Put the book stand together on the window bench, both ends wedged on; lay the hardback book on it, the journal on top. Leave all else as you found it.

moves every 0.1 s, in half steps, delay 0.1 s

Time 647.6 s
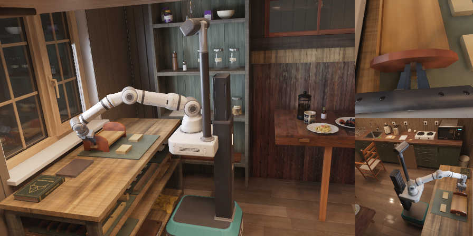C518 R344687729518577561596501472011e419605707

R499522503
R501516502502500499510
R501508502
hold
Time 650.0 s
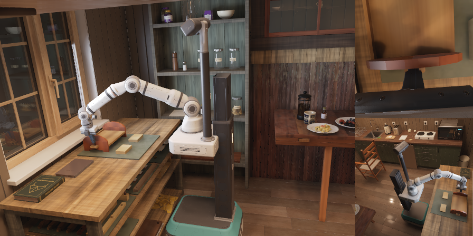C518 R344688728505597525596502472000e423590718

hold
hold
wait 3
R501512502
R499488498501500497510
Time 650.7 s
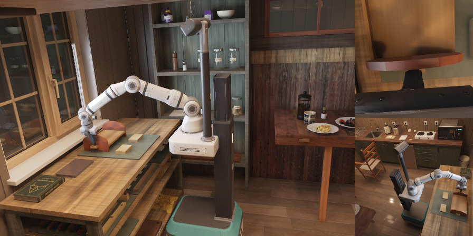C518 R344688728506597525596502472000e423590718

R496458488504500498507
R495434478510500502516
R502422478516498510500
R514424484519496519515
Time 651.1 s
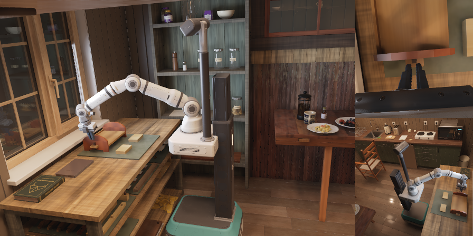C518 R343676725504595532596505472007e427584715

R527434486519494528500
R536446486518494531514
R538454487515492533500
R537454485510488533508
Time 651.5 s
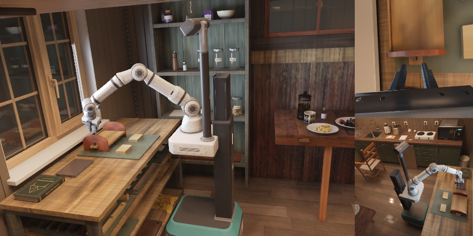C518 R349665722484589542594527478030e437570711

R541452483504484534500
R541452479500484534507
R543454478492484531500
R542454476486482530507
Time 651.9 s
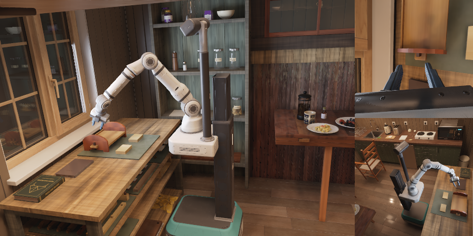C518 R358653717455580539584553490045e459551711

R543454478483482527500
R542454476479482525507
R541454474475482522500
R544454472472482519507
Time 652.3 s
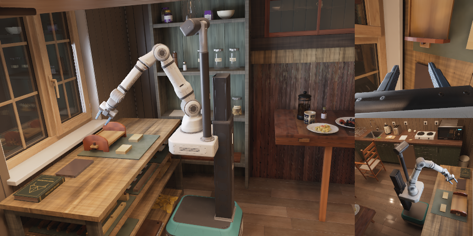C518 R367643712435574520574567491060e477541716

R549454472470482516500
R547456473470484511507
R540462477474486507500
R529470482480488504500
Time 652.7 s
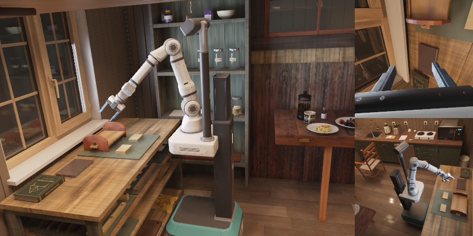C518 R377633707428569496569571485074e493536720

R527476486483490502500
R530474484482490500507
R544460477478486496500
R558448469473480492507
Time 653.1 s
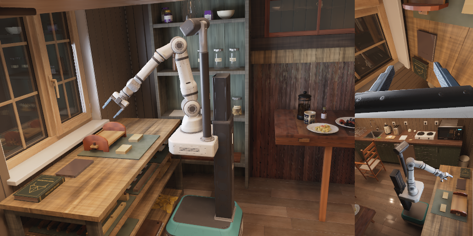C518 R383628703427567483569570482081e500535722

R571442467474478484500
R574438465478476480508
R575438467487476475500
R575440470496478471504
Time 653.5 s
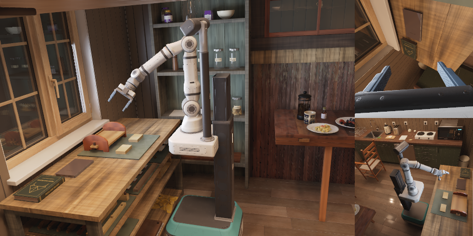C518 R398615696441570460580558483096e515534724

R563452478503484471500
R546464485507490478500
R524480490503494489500
hold
